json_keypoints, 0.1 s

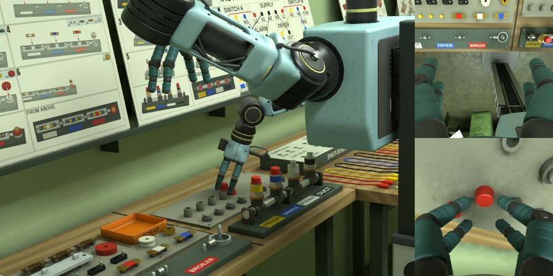R 556 -200 27, 31 18 -93, -49 87 0, 33, tips 18 -24 131, 19 25 131, -19 24 131, -19 -25 131. L 359 202 388, 0 0 -100, 0 -100 0, 112, tips 19 66 131, 19 -66 131, -19 -66 131, -19 66 131. Base. Camera -544 1279 597, 60 -77 -23, -79 -60 -5
{"right": {"points": [518.7, -221.4, 139.1, 569.0, -223.5, 26.9, 542.9, -177.1, 27.0], "thumb": [18.1, -24.4, 130.8], "index": [18.6, 25.1, 130.5], "middle": [-18.6, 24.4, 131.1], "ring": [-18.6, -24.6, 130.8]}, "left": {"points": [359.2, 202.2, 508.3, 359.1, 136.3, 388.4, 358.8, 268.0, 388.3], "thumb": [18.6, 66.1, 131.0], "index": [18.6, -66.1, 131.1], "middle": [-18.6, -66.1, 131.0], "ring": [-18.6, 66.2, 131.0]}, "base": [0.0, 0.0, 0.000]}

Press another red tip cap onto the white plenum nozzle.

{"right": {"points": [518.3, -221.4, 134.6, 568.7, -223.5, 22.5, 542.6, -177.1, 22.6], "thumb": [18.1, -24.3, 130.8], "index": [18.6, 24.9, 130.5], "middle": [-18.6, 24.7, 131.2], "ring": [-18.6, -24.9, 130.8]}, "left": {"points": [359.0, 202.2, 508.3, 359.0, 136.3, 388.4, 358.8, 268.0, 388.3]}}
